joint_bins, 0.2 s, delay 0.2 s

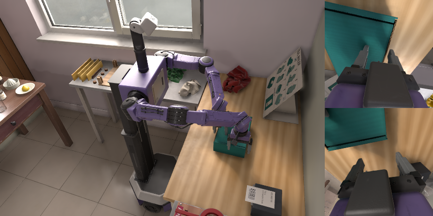R joints 108 18 47 66 -37 -78 -30, 626 -177 127, 3 -5 -100, 100 -6 4, 94. L joints 85 9 82 80 -68 -94 6, 508 -40 92, 7 -1 -100, -99 7 -7, 58. Torso joints 822. Base. Camera 611 -1069 1219, -31 68 -66, 94 32 -11

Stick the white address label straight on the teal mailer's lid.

144 137 109 154 86 153 153 255 134 137 133 117 142 117 112 157 128 128 128 128
